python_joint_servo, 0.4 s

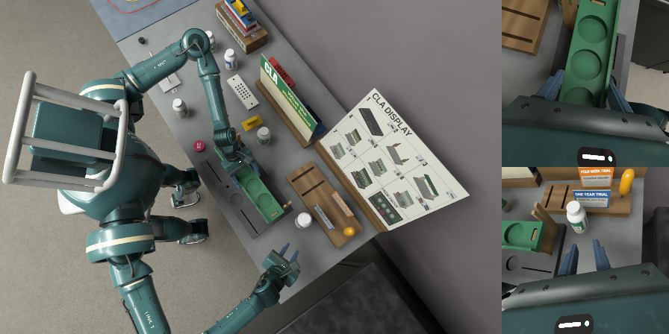R joints 73 80 -89 103 -75 31 -30, 510 -330 958, 56 47 -69, 65 -76 1, 28. L joints 99 24 -121 114 -123 29 43, 418 -44 933, 25 -57 -78, -92 -39 -1, 76. Torso joints 427. Base. Camera 381 -306 2005, 5 27 -96, 98 -21 -1
right.servo_j([1.266, 1.389, -1.551, 1.806, -1.316, 0.545, -0.518])
right.gripper.move(0.028)
left.servo_j([1.726, 0.415, -2.103, 1.983, -2.138, 0.504, 0.752])
left.gripper.move(0.076)
torso.move(0.427)
base.move(0.000, 0.000, 0.000)

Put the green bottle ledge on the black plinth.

left.servo_j([1.709, 0.417, -2.103, 1.978, -2.156, 0.506, 0.755])
left.gripper.move(0.066)
